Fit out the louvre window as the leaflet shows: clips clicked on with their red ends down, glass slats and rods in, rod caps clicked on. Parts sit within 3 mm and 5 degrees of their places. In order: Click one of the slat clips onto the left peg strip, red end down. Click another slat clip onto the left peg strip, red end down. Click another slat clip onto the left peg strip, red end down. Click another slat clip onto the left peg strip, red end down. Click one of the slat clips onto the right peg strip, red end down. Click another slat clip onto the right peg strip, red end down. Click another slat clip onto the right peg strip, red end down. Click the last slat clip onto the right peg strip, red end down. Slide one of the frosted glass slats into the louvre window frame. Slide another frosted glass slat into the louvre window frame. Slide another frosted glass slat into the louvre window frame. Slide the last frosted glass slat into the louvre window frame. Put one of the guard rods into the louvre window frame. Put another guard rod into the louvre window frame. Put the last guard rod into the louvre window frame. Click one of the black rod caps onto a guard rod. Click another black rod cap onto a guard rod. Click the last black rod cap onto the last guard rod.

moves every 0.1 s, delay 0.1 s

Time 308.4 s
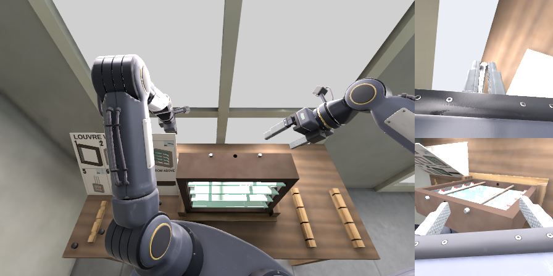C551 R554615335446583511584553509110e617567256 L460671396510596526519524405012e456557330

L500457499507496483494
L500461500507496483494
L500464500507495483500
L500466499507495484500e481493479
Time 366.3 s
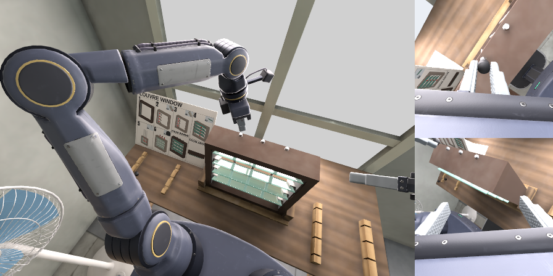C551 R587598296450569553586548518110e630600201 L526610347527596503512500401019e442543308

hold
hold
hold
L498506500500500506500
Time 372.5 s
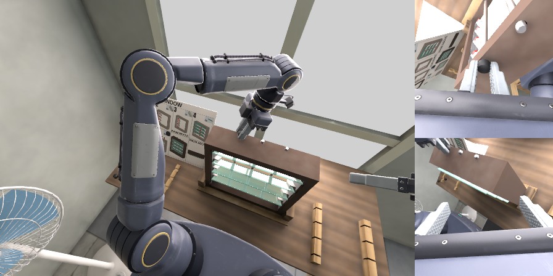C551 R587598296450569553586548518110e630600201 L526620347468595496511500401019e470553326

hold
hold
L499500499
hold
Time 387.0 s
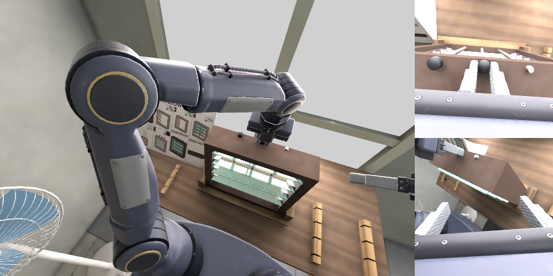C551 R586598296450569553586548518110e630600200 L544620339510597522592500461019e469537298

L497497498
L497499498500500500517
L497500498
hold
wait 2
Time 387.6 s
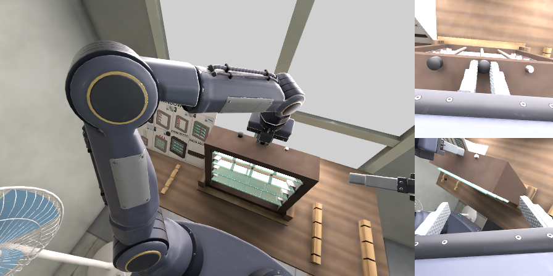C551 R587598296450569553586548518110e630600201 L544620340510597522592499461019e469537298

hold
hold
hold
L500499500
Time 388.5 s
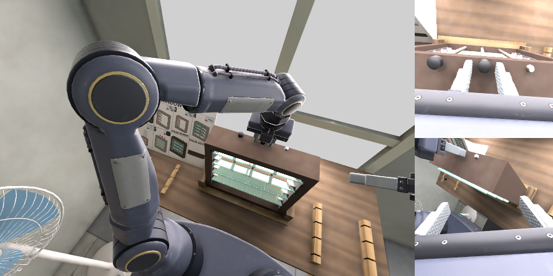C551 R587598296450569553586548518110e630600201 L544620339510597522592500461036e470537298

L481477490499495501500
L466483484498490501500
L455493482498486502500
L449503482498484502500
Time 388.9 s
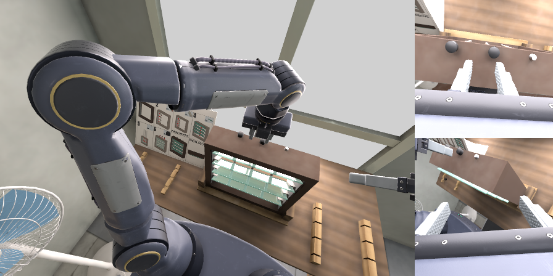C551 R587598296450569553586548518110e630600201 L536612335507598521595500468036e461535294

L448509484498484502500
L447512485497484501506
L449515487497484501500
L449517490498484501500
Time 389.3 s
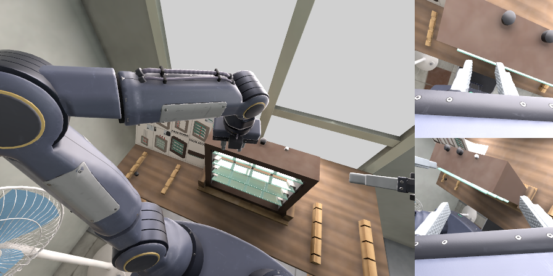C551 R587598296450569553586548518110e630600201 L514615329500598518600501492036e445535287

L449520495499483500500
L450522499498483499500
L453524504498483499500
L455527509499483499500
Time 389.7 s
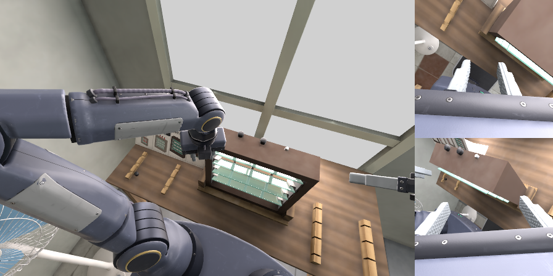C551 R587598296450569553586548518110e630600201 L492624326496599515599501517042e431538281

L457529513499483499500
L459529516500484498500
L460531518500484499500
L461532519501485501500
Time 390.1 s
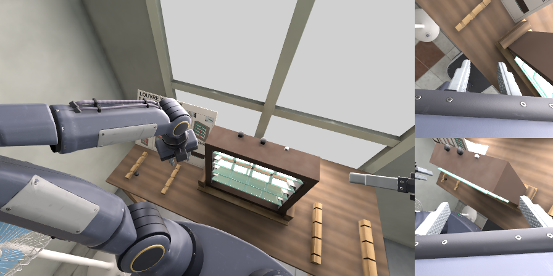C551 R587598296450569553586548518110e630600201 L474636332496599512591499541042e428539277

L462533520501486502500
L462532519502486503500
L460533518503486504500
L461533516503487505500
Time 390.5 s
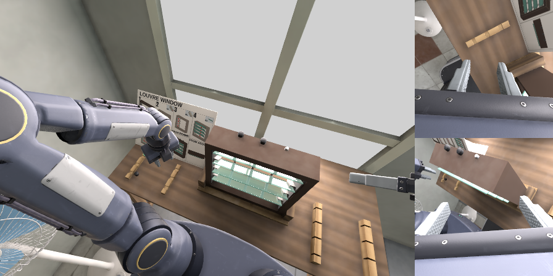C551 R587598296451569553586548518110e630600201 L457651340491599512579500561042e437537285

L460533515503487506500
L460534515504487507500
L460534514505488507500
L461534513505488508500
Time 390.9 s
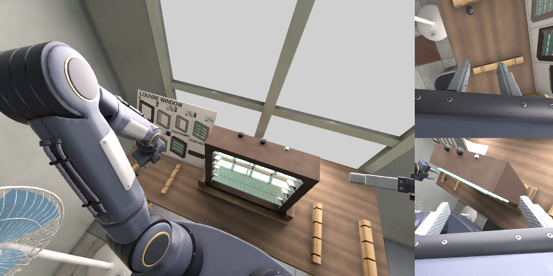C551 R587598296451569553586548518110e630600201 L440666347480597513565503576042e449540304

L462536513506488508500
L464537512506489507500
L469534510506490507500
L476530508505491505500
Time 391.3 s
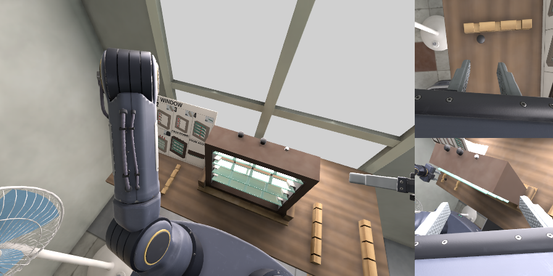C551 R587598296451569553586548518110e630600201 L423682352467593515550504587042e465554328

L484525506504494504500
L489521503503496502500
L496511502502498501500
L498504500
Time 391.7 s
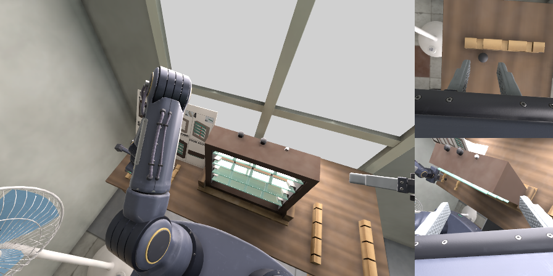C551 R587598296451569553586548518110e630600200 L416693354460590516541502591042e476572341

hold
hold
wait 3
L501500500
hold
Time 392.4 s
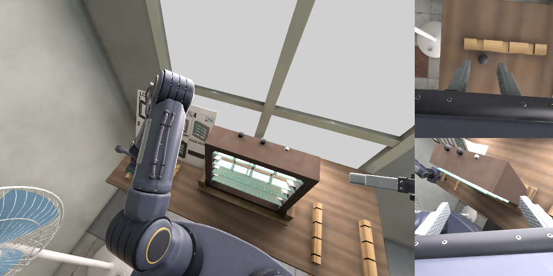C551 R587598296451569553586548518110e630600201 L415695355459590517540501592042e477574342

hold
hold
L497508498501499500500
L495516498
L494520500
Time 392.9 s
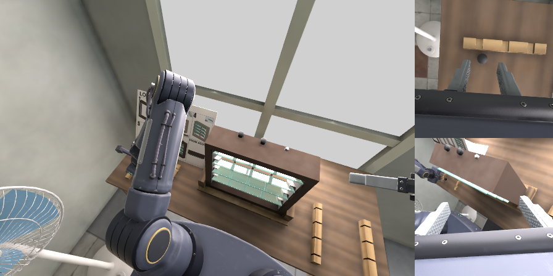C551 R587598296451569553586548518110e630600201 L415696355459590517539500592042e478576343

L495520501
L496516500
L497511500
L498505500500500499500
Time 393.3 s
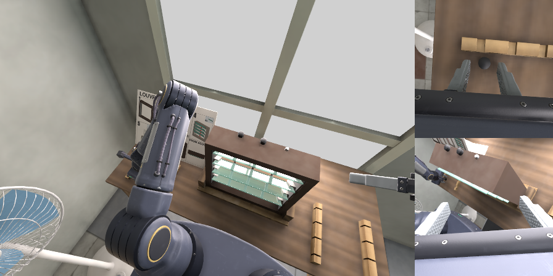C551 R587598296451569553586548518110e630600200 L413704355459590517539500592042e479586347

hold
hold
L500500499500500500460
L500500499500500500460
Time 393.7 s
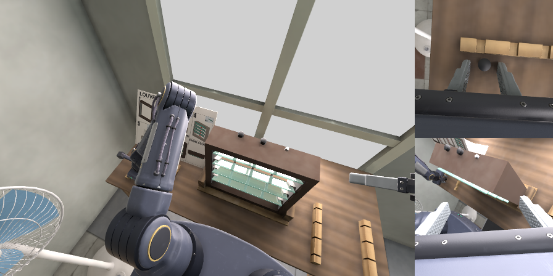C551 R587598296451569553586548518110e630600201 L413706355460590517539500592042e478587348

L499499499500500500460
hold
L499500499500500500471
hold
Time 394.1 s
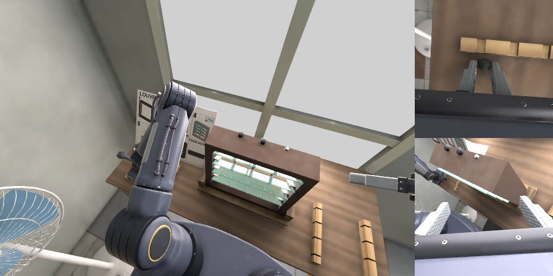C551 R587598296451569553586548518110e630600201 L413706355460590517539500592022e478587348

hold
hold
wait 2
L500493500
L500486500
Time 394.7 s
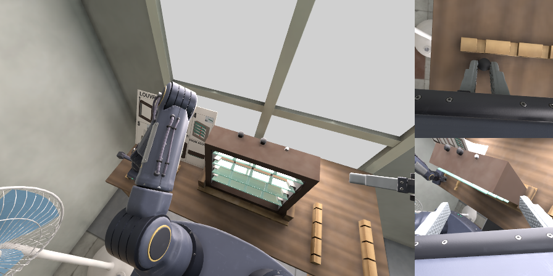C551 R587598296451569553586548518110e630600201 L413705355460590517539500592019e478587348

L502483498499503499500
L506481497498507499500
L512472496497511498500
L519461495496514497500
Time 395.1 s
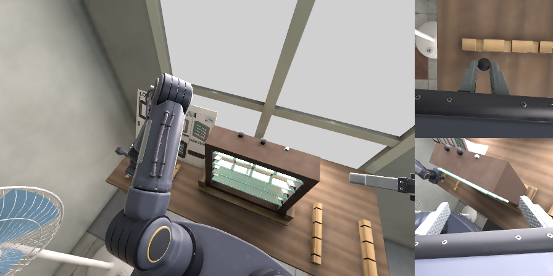C551 R587598296451569553586548518110e630600200 L415697354462591518545501589019e476578344

L524456493495516497500
L527456492495517497500
L529456492496516497500e455445437
L530456493496516497500e446455432
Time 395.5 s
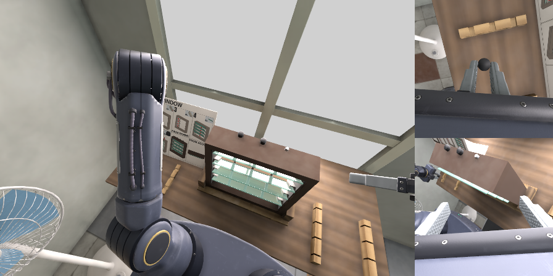C551 R587598296450569553586548518110e630600201 L426678351471594520566504575019e466553326

L530457493497516497500e449469433
L532459492497516497500e456481438
L532460493498516498500
L533460493498515498500
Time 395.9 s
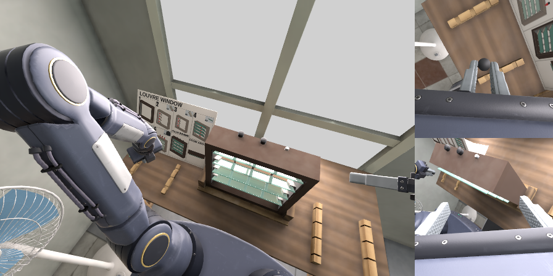C551 R587597296450569553586548518110e631600201 L440659349480595522582504557019e445538297

L535460493498516497500
L536460493498516498500
L537461494498516498500
L539462495499517499500
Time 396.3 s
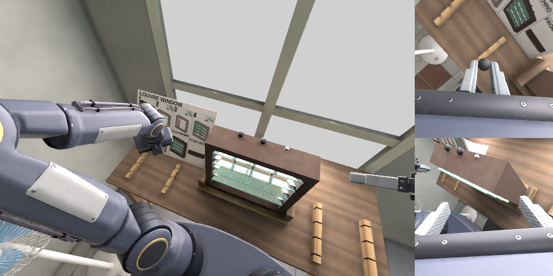C551 R587597296450569553586548518110e631600201 L455642346488596524594503535019e431538279

L540463495500518499500
L540465496500517499500
L542467496500517500500
L544469496501518500500
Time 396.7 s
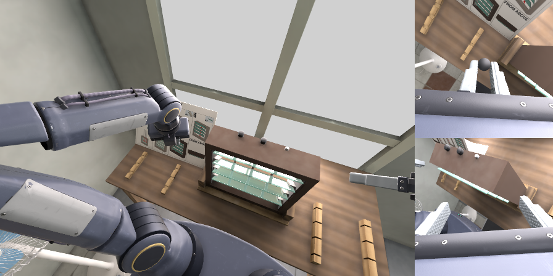C551 R587597296451569553586548518110e631600201 L472626344495596526600502509019e426540275

L546472497501519500500
L546475497501519500500
L547478497502518500500
L548481496502517500500
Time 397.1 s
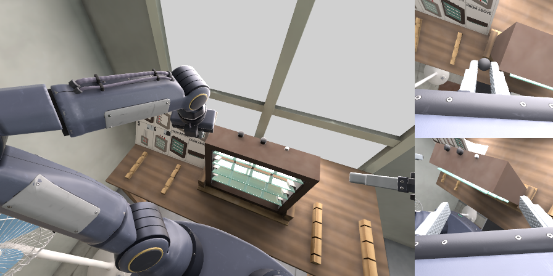C551 R587597296451569553586548518110e630600201 L493614342502596528598503481019e430539280

L550485496502517500500
L552488495502518500500
L553490493502518499500
L552493492502517497500
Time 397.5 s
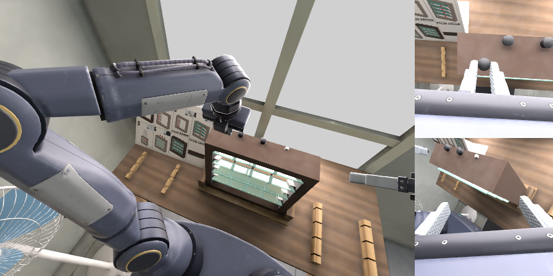C551 R587598296451569553586548518110e630600201 L516608340509595530590505456019e441536286

L553495491502516496500
L552497491502516496500
L551500490502515495500
L550503489503514495500e530500506
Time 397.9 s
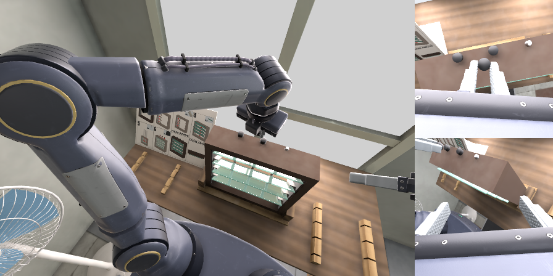C551 R587598296451569553586548518110e630600201 L539606337521594528576503435019e454535291

L544506490503513495500
L535508492502511495500
L524511494502508496500
L514513496502506497500
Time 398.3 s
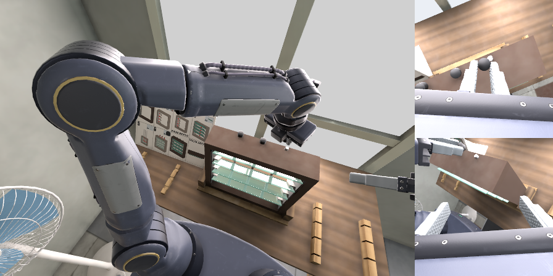C551 R587598296451569553586548518110e630600201 L558609333532591527563501423019e466535294

L506508498
L501502499
hold
hold
hold
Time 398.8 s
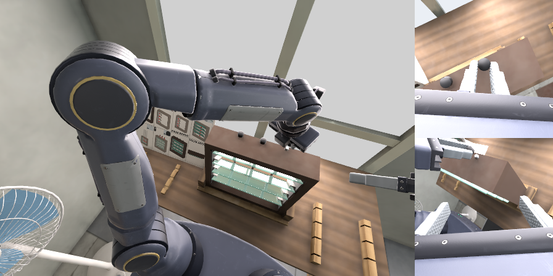C551 R587598296451569553586548518110e630600201 L561612332535590527560501420019e469536295

hold
L497499500
hold
hold
L498499499
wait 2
L498505499
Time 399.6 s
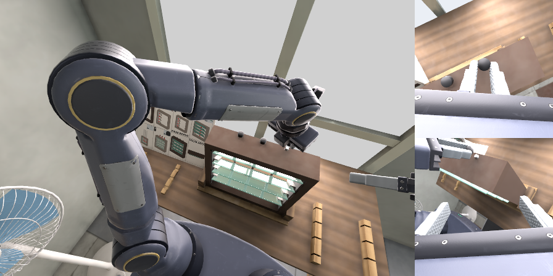C551 R587598296450569553586548518110e630600201 L561612332535590527560501420019e468536295

L498511499499500500500
L498512499
L499508499
L498506499
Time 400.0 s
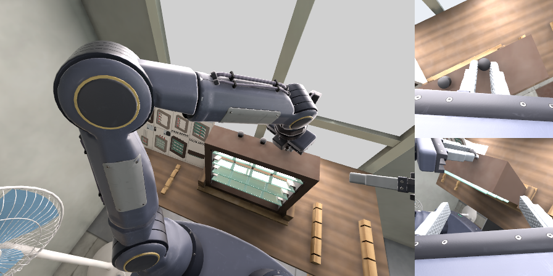C551 R587598296450569553586548518110e630600201 L560616332534590526560500420019e469536296

L498507500
L499509500
L500509500
hold
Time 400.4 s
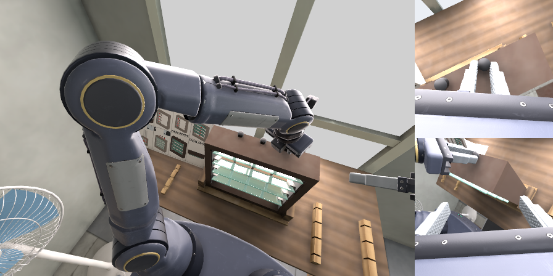C551 R587598296450569553586548518110e630600201 L561619332535590526560500420019e470536296

hold
L498500499
L497496499
L497495499
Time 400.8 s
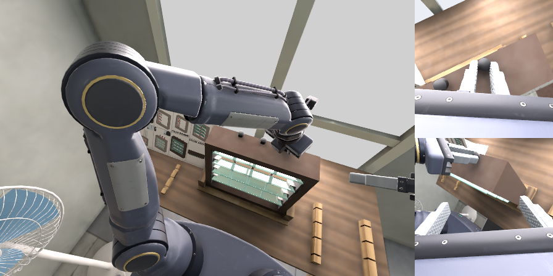C551 R587598296450569553586548518110e630600201 L561619332535590526560500420019e470536296

hold
hold
hold
L498497499
L498499499501500500517
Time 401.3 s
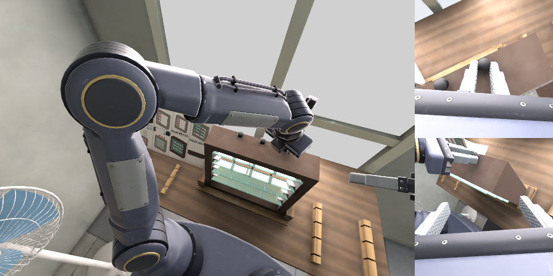C551 R586598296450569553586548518110e630600201 L560619332534590526560500420019e470537296

hold
hold
hold
hold
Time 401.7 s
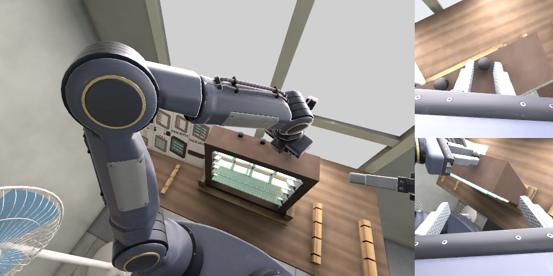C551 R587598296451569553586548518110e630600201 L560619332534590526560500420036e470536296

hold
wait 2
L496488498
L494476496
L494466495
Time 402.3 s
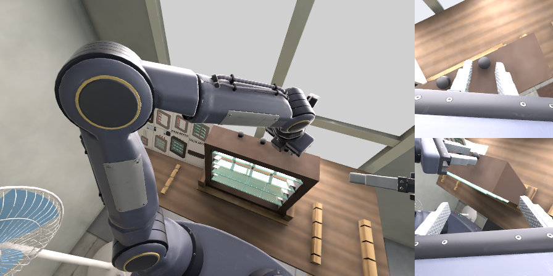C551 R587598296450569553586548518110e630600201 L560616331534590526560500420036e469536296

L495460496500500500540
L497460499500500500540
L500463501500500500540
L501469501500500500540
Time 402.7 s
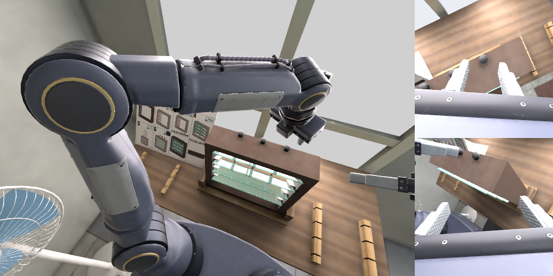C551 R587598296450569553586548518110e630600201 L559600331534590526560500420053e464535293

L500476500500500500540
L499485500500500500536
hold
hold
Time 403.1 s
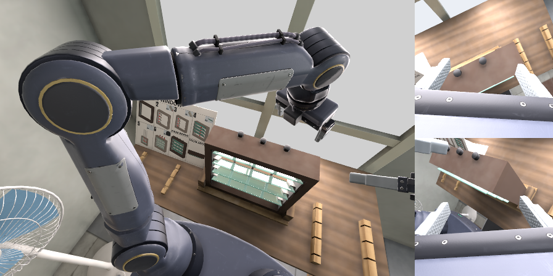C551 R587598296450569553586548518110e630600201 L559591331534590526560500420110e464535293

hold
hold
hold
hold
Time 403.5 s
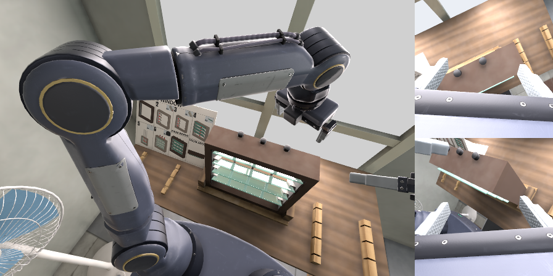C551 R587598296450569553586548518110e630600201 L559591331534590526560500420110e464535293

hold
hold
hold
hold
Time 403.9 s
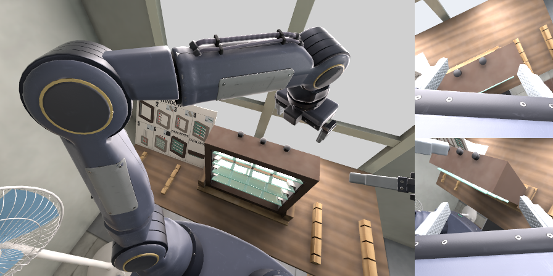C551 R587598296450569553586548518110e630600201 L559591331534590526560500420110e464535293

done
